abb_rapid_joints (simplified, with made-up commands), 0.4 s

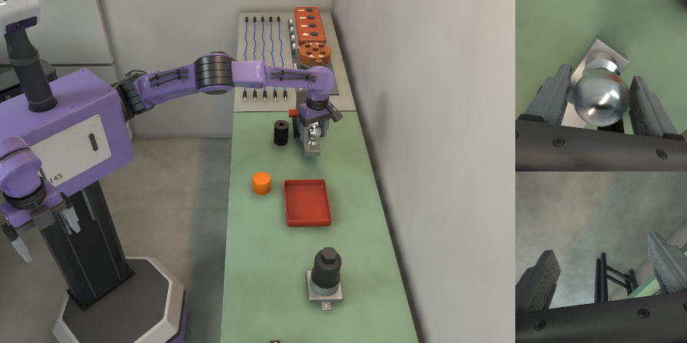R joints 150 48 61 115 -12 -113 94, 386 -176 307, 0 0 -100, 0 100 0, 94. L joints 120 14 -63 78 71 -78 107, 405 647 113, -2 2 -100, -33 -94 -1, 61. Torso joints 729. Base. Camera 1095 -284 1044, -52 51 -69, 71 71 -1
T_ROB_R: MoveAbsJ [150.3,48.4,60.5,115.4,-11.7,-112.8,94.5], v10, fine, tool0;
T_ROB_R: g_MoveTo 94.0;
T_ROB_L: MoveAbsJ [120.5,13.5,-63.3,78.4,71.2,-78.4,107.1], v10, fine, tool0;
T_ROB_L: g_MoveTo 61.2;
Set_torso [728.8];
Set_base [0.0,0.0,0.0];

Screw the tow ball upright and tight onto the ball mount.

T_ROB_R: MoveAbsJ [150.3,48.4,60.5,115.4,-11.8,-112.8,94.5], v10, fine, tool0;
T_ROB_L: MoveAbsJ [118.6,12.6,-65.0,78.5,74.8,-79.8,151.0], v20, fine, tool0;
T_ROB_L: g_MoveTo 45.2;
